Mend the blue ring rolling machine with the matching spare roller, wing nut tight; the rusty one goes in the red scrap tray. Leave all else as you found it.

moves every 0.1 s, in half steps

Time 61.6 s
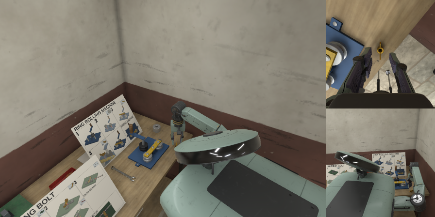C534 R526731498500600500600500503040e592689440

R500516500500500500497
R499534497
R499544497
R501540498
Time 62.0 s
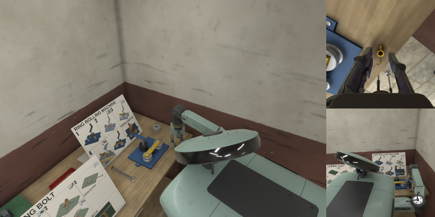C534 R526737498500600500600500503037e592692440

R500534500
R500528500
R500518500
hold
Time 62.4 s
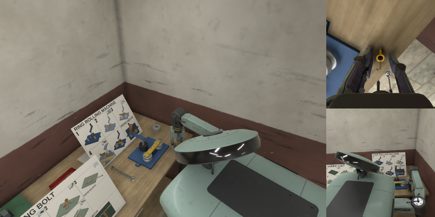C534 R526742498500600500600500503037e593695440

hold
R500500500500500500463
hold
hold
hold
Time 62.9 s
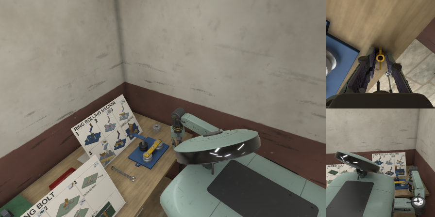C534 R526742498500600500600500503020e593695440

hold
hold
hold
hold
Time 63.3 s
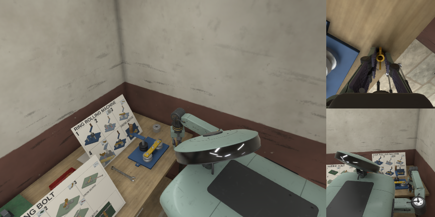C534 R526742498500600500600500503018e593695440

R500494500
R500474500
R500452500
R498438499
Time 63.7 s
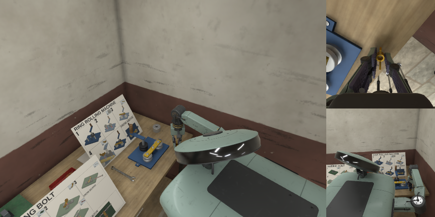C534 R526736498500600500600500503017e593693440

R493434497
R476434490
R455438484500498500500
R432458475
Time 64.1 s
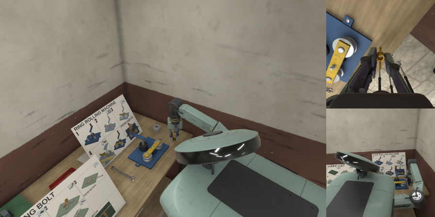C534 R519723496500600500600500504017e589686441

R414478468500498500500
R403492462500498500500
R401498463
R406500465499498502500
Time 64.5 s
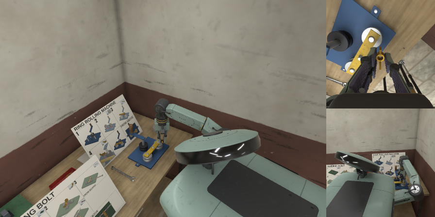C534 R500721489501600500600499505017e579681448

R418502468e451484526
R440508477499498502500
R463514485
R483512495
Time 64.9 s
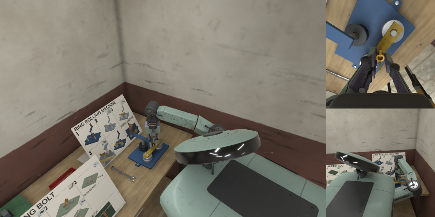C534 R488723484500600500600500506017e571679452

hold
R500500500
hold
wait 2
R500506500
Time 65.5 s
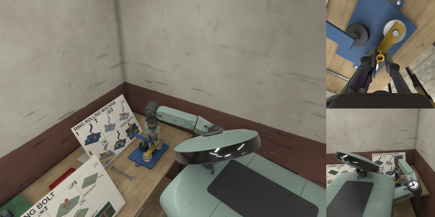C534 R488723484500600500600500506017e571680452

R501512498
R501518498
R502518501
R502512501
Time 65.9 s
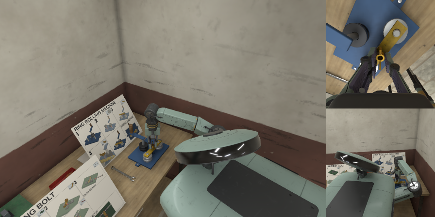C534 R488726484500600500600500506017e572681453

R500504500
hold
hold
R499502502500542500500
R499502502500586500500
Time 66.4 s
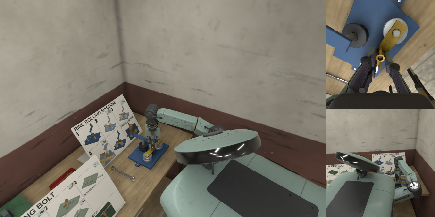C534 R488726484500600500600500498017e572681453

R499502502500610500500e500476489
R502502501500610500500e500488494
R501502503500608500500e500490496
R502502501501610498500e500500500
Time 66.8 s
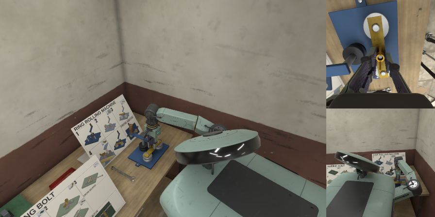C534 R488726484500600500571500429017e571677451

R502502501501612498500e500500500
R502502501500610500500e501506503
R502502501500610500500
R502502501500606500500e499504502
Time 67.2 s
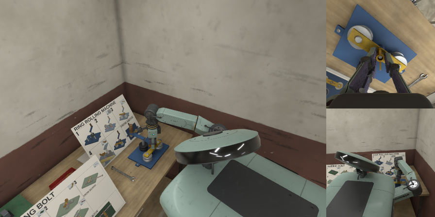C534 R488726484499600500501500400017e572677451

R502502501501596498500
R502502501501578498500e499496497
R504502501500546500500
R504502501500518500500
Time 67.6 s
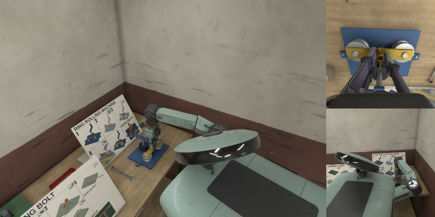C534 R488727484499600500449500414017e571676450

hold
hold
R502502501499500497538
hold
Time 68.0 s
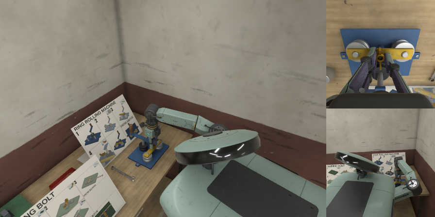C534 R488727484500600500448500415019e571676450

R502500501
hold
hold
hold
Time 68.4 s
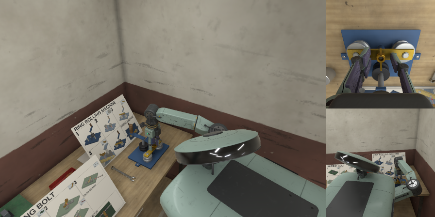C534 R488727484500600500448500415049e571676450

hold
hold
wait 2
R499500504
R493500519
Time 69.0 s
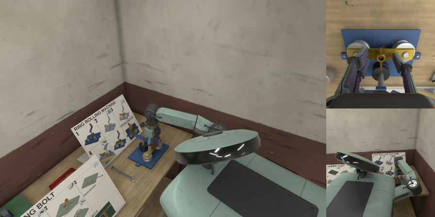C534 R488727485500600500448500415056e571676450

R488500536
R492500553
R504498560
R527500551502500501500
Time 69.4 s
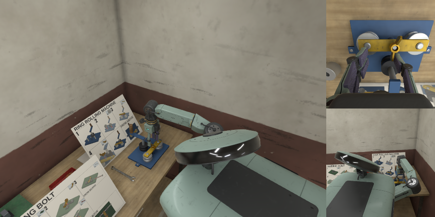C534 R488726495501600499448499415056e567677454

R548500536
R558500506
R556500479
R534500453
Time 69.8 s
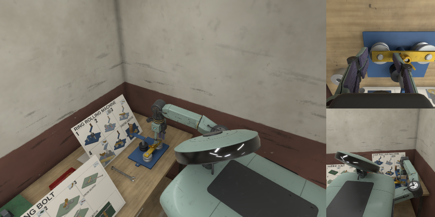C534 R498727495500600500448500415055e574678450

R508500441
R476500446
R455500463
R441500492
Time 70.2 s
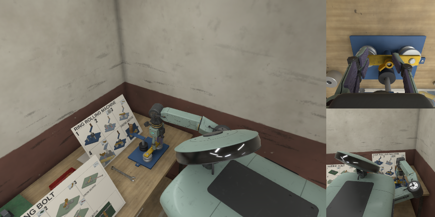C534 R493727486500600500448500415055e576677448

R444500521
R463500545
R488500558
R521500556
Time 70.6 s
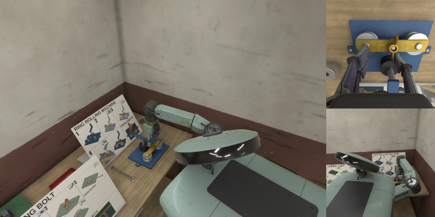C534 R487727494501600499448500414056e567677453

R544500541
R559500513
R557500482
R539500455
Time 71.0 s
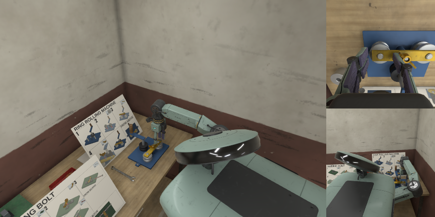C534 R498727495500600500448500415055e573678450

R512500442
R481500445
R458500460
R442500488
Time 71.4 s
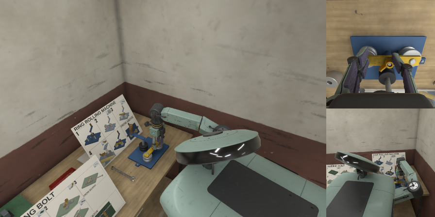C534 R494727486500600500448500415055e576676448

R442500516
R460500542
R484500558
R517500556
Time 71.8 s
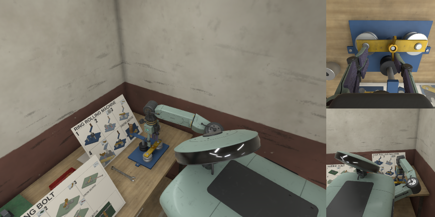C534 R487727494500600500448500415056e567677453

R541500542
R558500516
R559500487
R541500460
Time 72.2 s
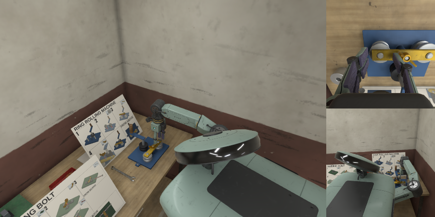C534 R498727496500600500448500415055e573678450

R518500443
R485500445
R459500456
R444500484
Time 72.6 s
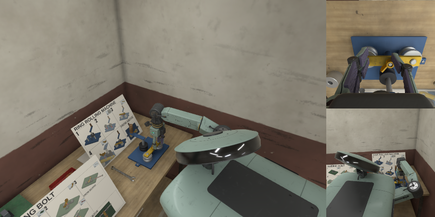C534 R494727486500600500448500415054e576676447

R442500511
R457500539
R478500556
R512500556
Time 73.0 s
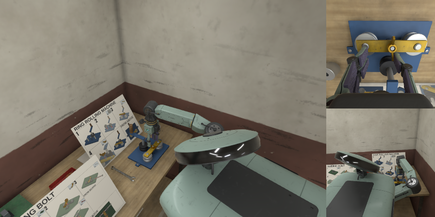C534 R487727494500600499448500414056e567676453

R538500545
R557500520
R559500493
R543500474
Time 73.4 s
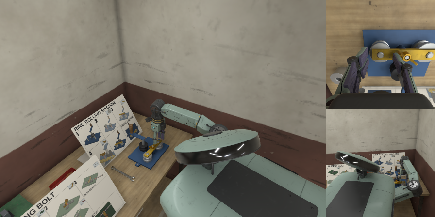C534 R497726496500600500448500415055e573678450

R524500466
R510500469
R503500475
R516500482
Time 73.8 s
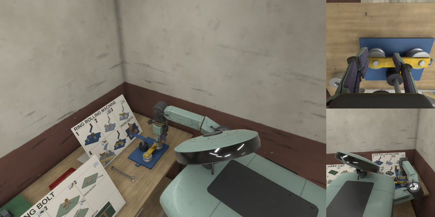C534 R500727491500600500448500415055e577677447

R526500482
R513500473
R483500461
R451500466e475510525
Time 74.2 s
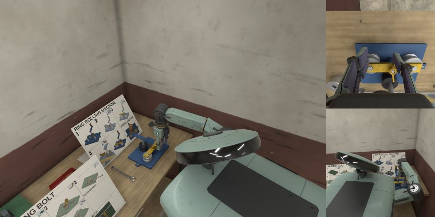C534 R500726484500600500448500415056e581677444

R431500479e455518543
R438506499
R455508510
R477506508
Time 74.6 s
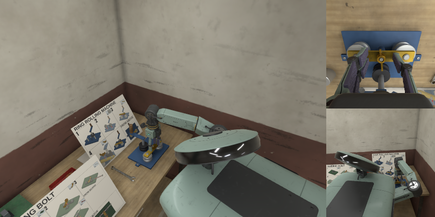C534 R489728484501600500448500415056e572679451

hold
hold
hold
R500500500500500500460
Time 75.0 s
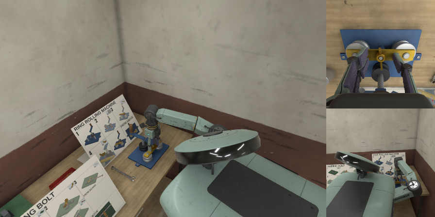C534 R488728484500600500448500415055e571679452

R500500500500500500460
R500500500500500500460
R500500500500500500460
R500500500500500500460
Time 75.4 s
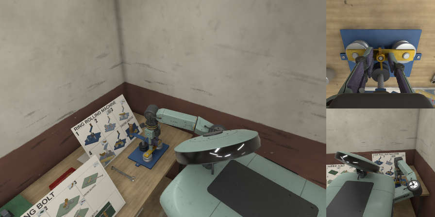C534 R488728484500600500448500415028e571679452

hold
hold
hold
hold
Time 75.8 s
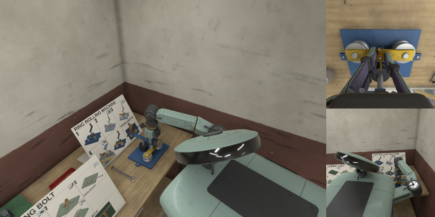C534 R488728484500600500448500415017e571679452

hold
R501498503500522500500
R501498503500562500500
R501498503500594500500e501496498
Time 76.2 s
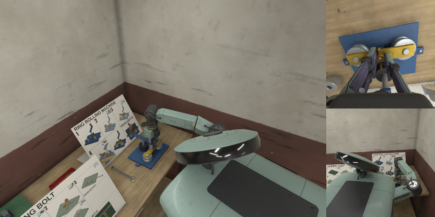C534 R488728484500600499427500431017e571677451

R501498503500604500500
R501498503500606500500e501506503
R501498503502606501500e501498498
R502498501501606498500e500500500
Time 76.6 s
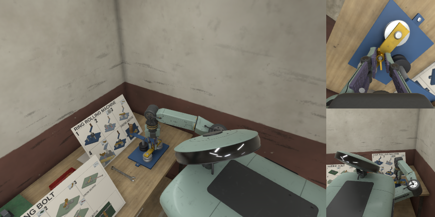C534 R488728484500600500400500499017e572678451

R502498501501606498500e501498498
R502498501500602500500e500500500
R502498501500594500500e501508503
R502498501500584500500
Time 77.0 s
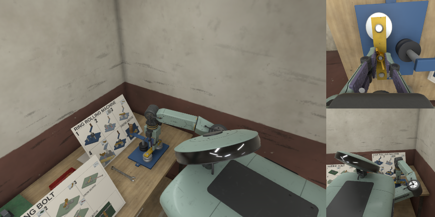C534 R488728484500600500422500562018e572678451

R502498501500572500500
R500498500500562500500e500490496
R500498500500552500500e500510506
R497500501500534500500e498518510
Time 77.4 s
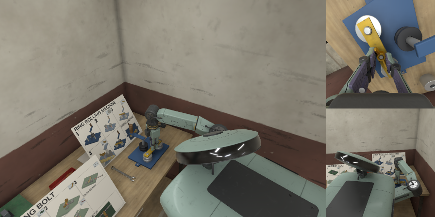C534 R489728484500600500450500587022e572678451

R497500501500518500500
hold
hold
R495500502500506500527
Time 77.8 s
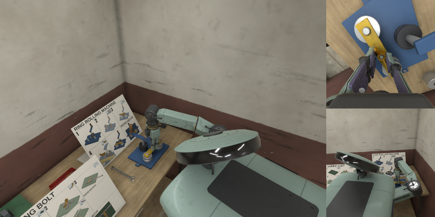C534 R489728484500600500453500588022e572679451

hold
hold
hold
hold
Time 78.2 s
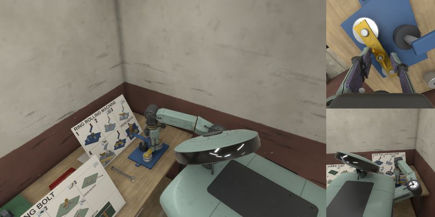C534 R488728485500600500455500589048e571679452

hold
hold
hold
R500494500
R500470500
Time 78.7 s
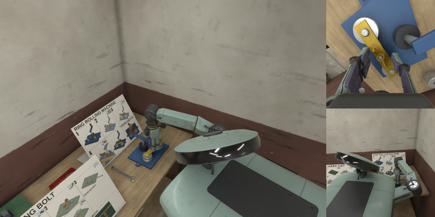C534 R488727485500600500455500589050e571678451

R501444498
R512426492e501482492
R526422484e513494490
R550430470e533504481
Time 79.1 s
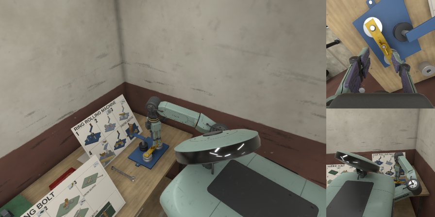C534 R492712482500600500455500589050e572675450

R570444459e553502465
R578458455
R572468460
R553478469
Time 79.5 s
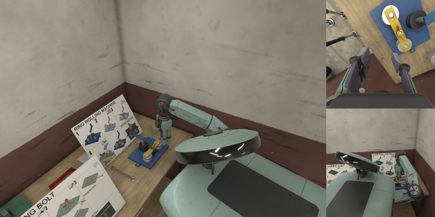C534 R506703474500600501455499589050e583675441

R537486478
R520494488
hold
hold
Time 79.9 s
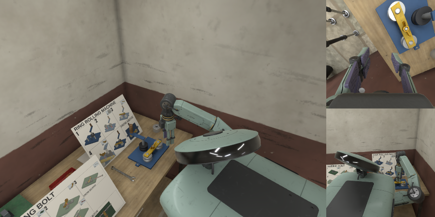C534 R510702471500600500455500589050e586675438

hold
hold
hold
hold
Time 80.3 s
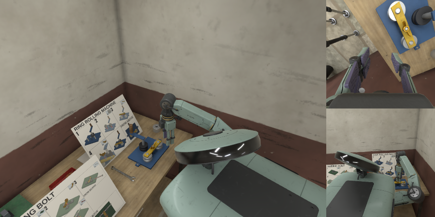C534 R510702472500600500455500589050e586675438

hold
hold
hold
hold
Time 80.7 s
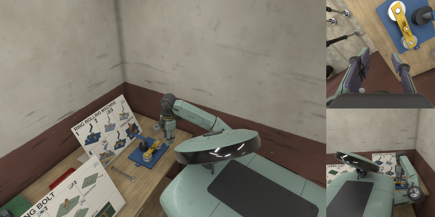C534 R510702472500600500455500589050e586675438

done
